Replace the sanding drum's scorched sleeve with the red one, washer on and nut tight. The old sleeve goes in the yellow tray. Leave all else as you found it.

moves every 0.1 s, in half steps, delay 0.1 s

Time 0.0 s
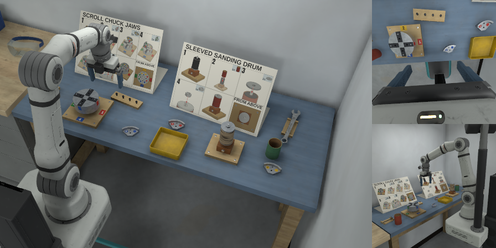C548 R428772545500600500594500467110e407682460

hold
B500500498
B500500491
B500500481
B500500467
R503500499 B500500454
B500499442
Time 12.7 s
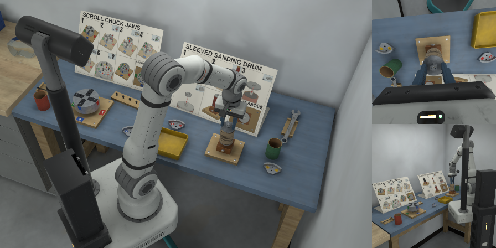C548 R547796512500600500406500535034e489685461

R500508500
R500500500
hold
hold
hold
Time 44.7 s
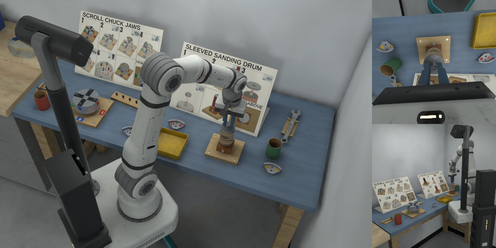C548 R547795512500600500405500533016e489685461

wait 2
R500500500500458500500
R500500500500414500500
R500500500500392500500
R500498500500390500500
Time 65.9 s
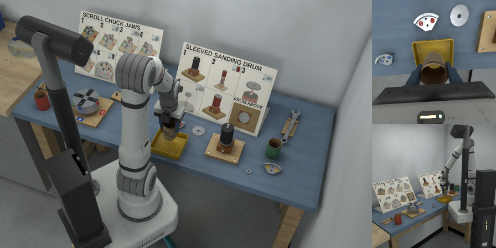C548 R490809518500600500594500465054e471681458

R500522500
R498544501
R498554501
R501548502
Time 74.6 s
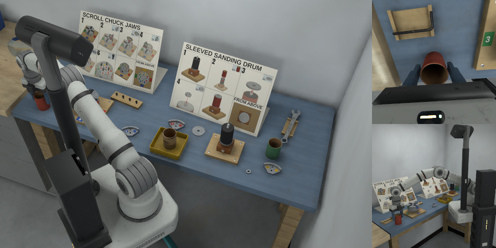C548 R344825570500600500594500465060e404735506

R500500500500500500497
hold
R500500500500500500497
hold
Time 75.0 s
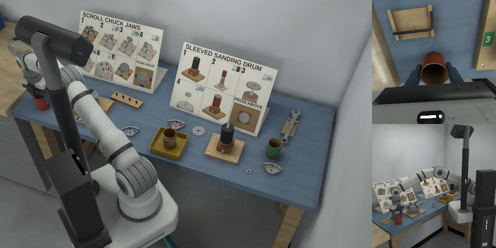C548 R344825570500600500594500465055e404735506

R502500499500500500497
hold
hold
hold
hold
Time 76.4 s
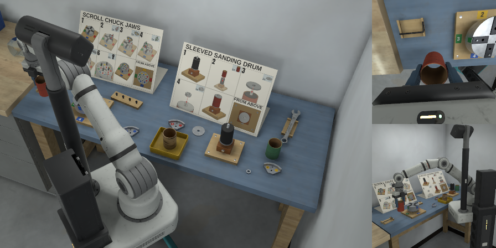C548 R355799567500600501595501468054e415716499

R612488468499496498500
R611488466499496498500
R611488466499496498500
R613488465499496498500
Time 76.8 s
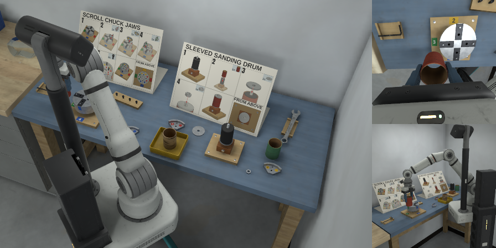C548 R378796561500600501595500470054e429701491

R614488467500494500500
R612488468
R612488468499496498500
R611488466499494498500
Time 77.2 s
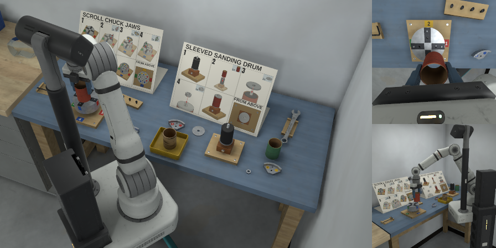C548 R401794554499600501596501474054e442692482

R611488466499494498500
R611488466499494498500
R612490468499496498500
R612488468499496498500
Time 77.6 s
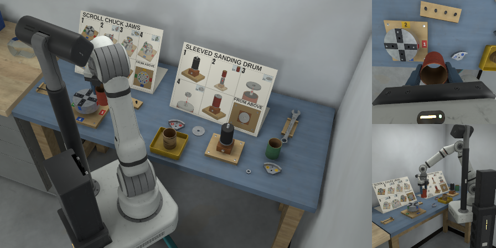C548 R423791548500600501597500477054e453686472

R612488468499496498500
R612488468499494498500
R612488468500494500500
R612488468500494500500
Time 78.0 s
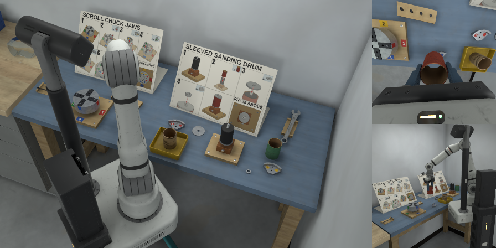C548 R446789541500600500598500481054e461682463

R612488468499494498500
R612488468
R613488470499496498500
R614488467499496498500
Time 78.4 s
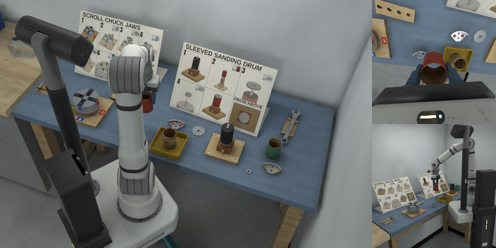C548 R468787535499600500599501484054e466681454

R614488467499494498500
R613488470499494498500
R613488470
R615488469499496498500
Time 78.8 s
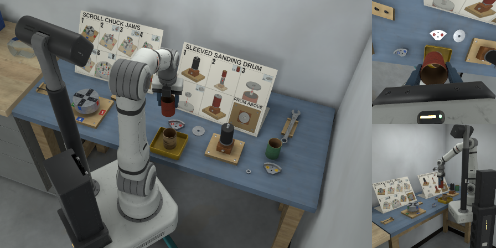C548 R491785528499600500599501488054e468680450

R615488469499496498500
R615488469499496498500
R615488469499496498500
R615488469498496496500
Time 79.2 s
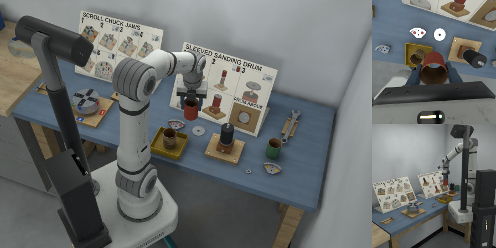C548 R514783522499600500600501491054e472680451

R613488470498496496500
R605488472499496498500
R593492476
R574506481
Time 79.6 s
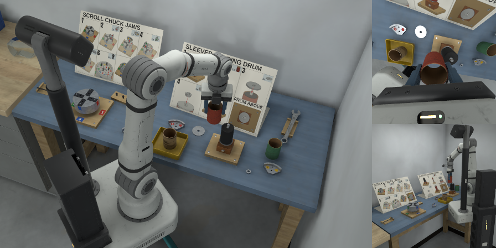C548 R536780515499600500600501494054e478681454

R554522487499498498500
R530532493
R512534496
R500522500
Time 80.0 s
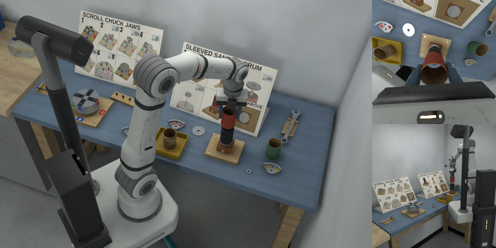C548 R547784512499600500600501495054e485683457

hold
hold
hold
R500502500
R500506500
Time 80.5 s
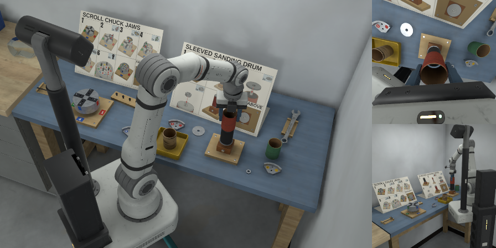C548 R547787512500600500600500495054e486683458

R500510500500506500500
R500510500500518500500
R500510500502530499500
R500510500502536499500
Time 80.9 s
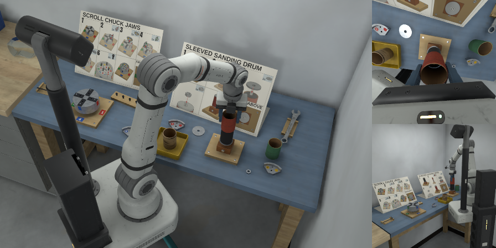C548 R547789512500600500599500487054e486684459

R500508500500536500500
R500510500500534500500
R500508500500524500500
R500504500500512500500
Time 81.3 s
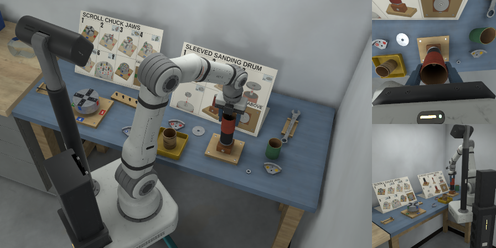C548 R547791512500600500593500463054e487684459

hold
hold
hold
R500512500
R500524500
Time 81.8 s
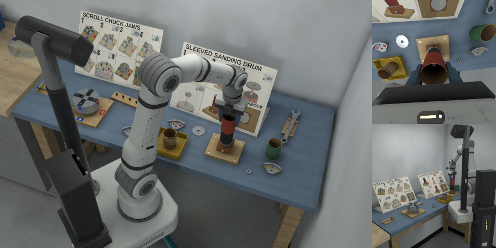C548 R547791512500600500592500461054e487684460

R500532500
R500530500
R500530500
R500532500
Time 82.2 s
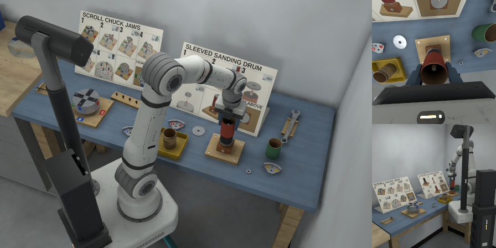C548 R547797512500600500592500461054e490685461

R500532500
R500532500
R500528500
R500526500
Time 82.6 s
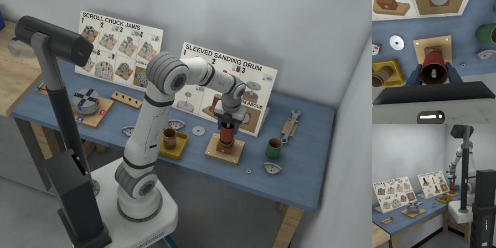C548 R547804512500600500592500461054e492686464

R500516500
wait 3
R500500500
R500502500
R500506500
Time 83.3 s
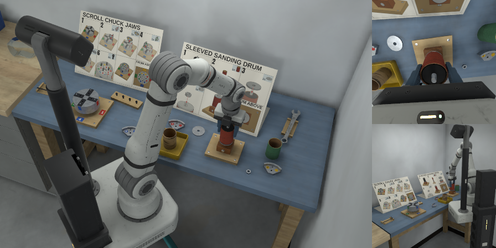C548 R547806512500600500592500461054e494687465

R500508500
R500508500
R500500500
hold
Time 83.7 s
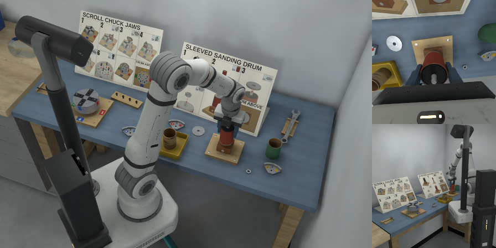C548 R547807512500600500592500461054e495687466

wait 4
R500498500500500500515
hold
hold
R500500500
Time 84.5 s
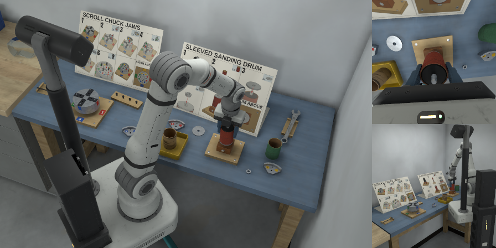C548 R547807512500600500592500461054e494687466

hold
hold
hold
hold
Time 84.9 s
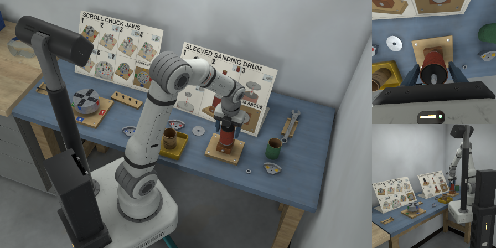C548 R547807512500600500592500461069e494687466

R500496500
R500472500
R498442501500502500500
R495412503500506500500
R486404512500512500500
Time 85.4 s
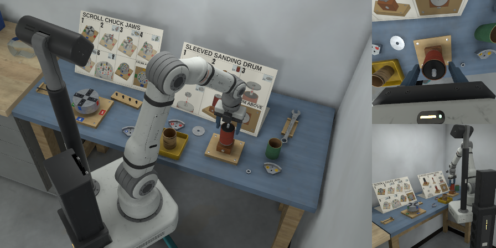C548 R547800512500600500592500460069e492686464

R462422536500528500500
R435458561500542500500
R423504572500554500500
R426542570501560502500
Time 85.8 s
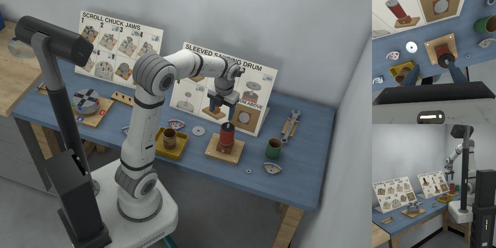C548 R538787521501600500581499441069e484683460

R436574559501566502500
R446592551501566502500
R454600542501562502500
R462600536501558502500
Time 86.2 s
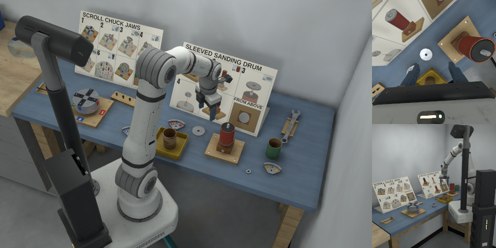C548 R526801532500600500547500412069e484685469

R471592527502548499500
R480582517502538499500
R490570507502526499500
R496556502501518502500
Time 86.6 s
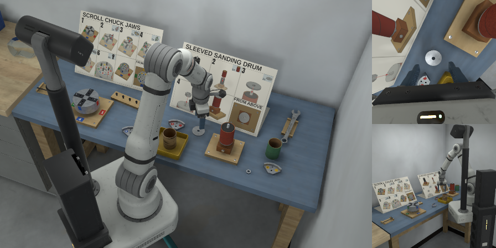C548 R520819537500600500518500402069e489691481

R498532501
hold
hold
hold
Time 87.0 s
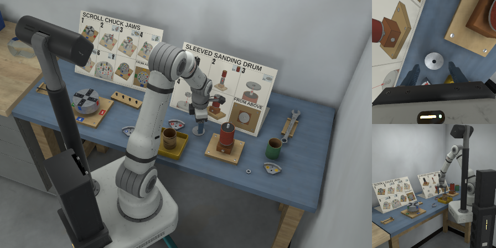C548 R520825537500600500512500401069e491694486

hold
R500522500
R500544500
R500550500
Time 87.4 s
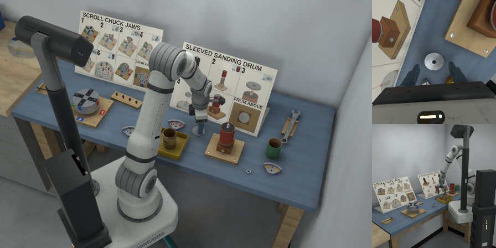C548 R520828537500600500512500401069e492695486

R500534500
R499516498
hold
hold
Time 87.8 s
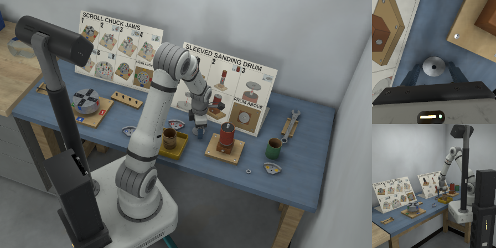C548 R520834537500600500512500401069e494698491

R500500500
hold
R500500500500500500460
R500498500500500500460
R500498500500500500460
R500500500500500500460
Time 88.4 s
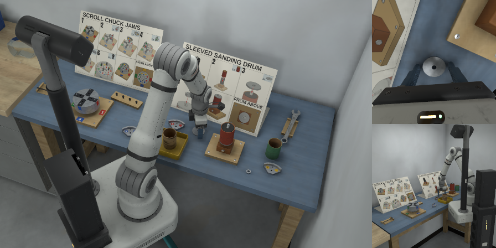C548 R520834537500600500512500401063e494698491

R500500500500500500460
R500500500500500500490
R500500500500500500490
R500500500500500500490
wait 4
R500476500500496500500
R500448500500488500500
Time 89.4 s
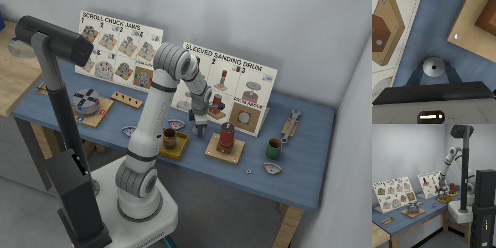C548 R520834537500600500512500401052e494698491

R501420497500474500500
R503406494500460500500
R512400489500446500500
R521398480500438500500
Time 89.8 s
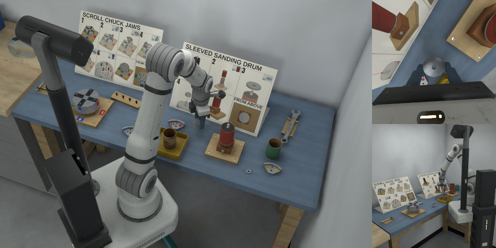C548 R521818537500600500533500406052e490692483

R531400473499434498500
R536404465499430498500
R542410460499428498500
R547416457498428501500
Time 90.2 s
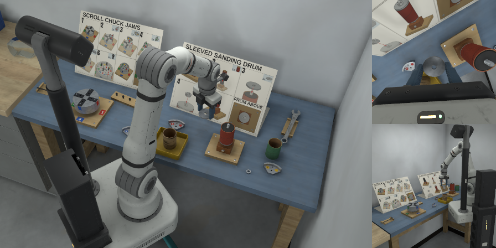C548 R527798531500600501573500431052e485686469

R554432451498432501500
R560450446500438500500
R561478443499448498500
R556500448499456498500
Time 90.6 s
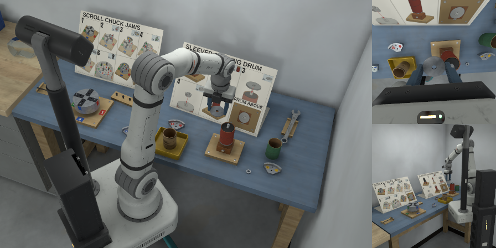C548 R538785521500600501596501470052e483683460

R546518458499466498500
R535526468500476500500
R521528480499484498500
R509526491
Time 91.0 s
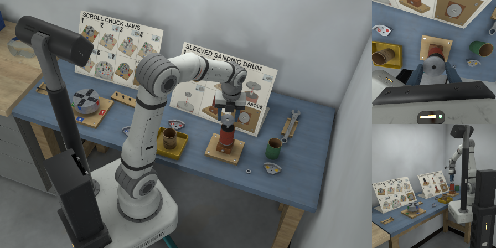C548 R547789513500600501600500492052e486683459

R501516497500496500500
hold
R500500500
hold
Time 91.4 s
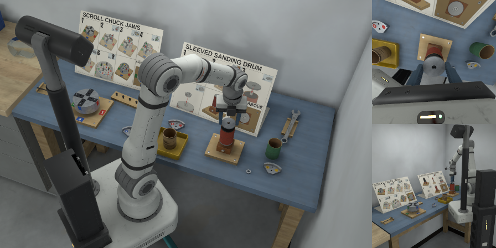C548 R547792512500600501600500495052e487684460

hold
R500500500
R500502500
R500504500497492499500
R500506500497480499500
